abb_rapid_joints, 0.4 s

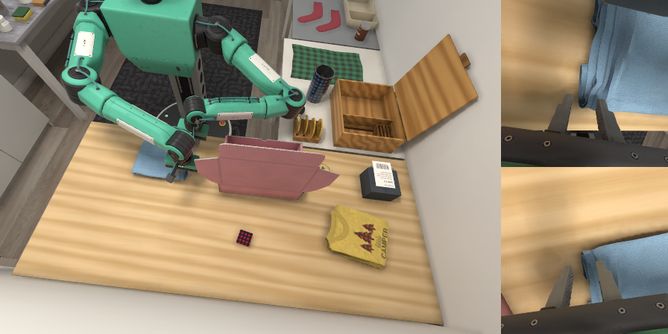R joints 96 -16 -101 55 -81 89 70, 610 193 48, 0 -13 -99, 1 -99 13, 33. L joints 70 55 -70 128 84 -88 70, 473 193 48, 5 -19 -98, 0 -98 19, 33. Torso joints 514. Base. Camera 984 436 888, -46 1 -89, -11 99 7
T_ROB_R: MoveAbsJ [95.7,-16.1,-101.5,55.2,-81.3,89.2,69.7], vmax, fine, tool0;
T_ROB_R: g_MoveTo 32.9;
T_ROB_L: MoveAbsJ [70.5,55.0,-70.0,127.7,83.7,-88.2,70.2], vmax, fine, tool0;
T_ROB_L: g_MoveTo 33.4;
Set_torso [514.3];
Set_base [0.0,0.0,0.0];

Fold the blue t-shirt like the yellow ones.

T_ROB_R: MoveAbsJ [97.9,-9.0,-97.5,63.3,-80.1,85.9,70.0], vmax, fine, tool0;
T_ROB_R: g_MoveTo 43.9;
T_ROB_L: MoveAbsJ [76.3,50.5,-69.9,126.0,87.8,-97.6,71.3], vmax, fine, tool0;
T_ROB_L: g_MoveTo 43.4;
Set_base [0.0,-0.1,0.0];
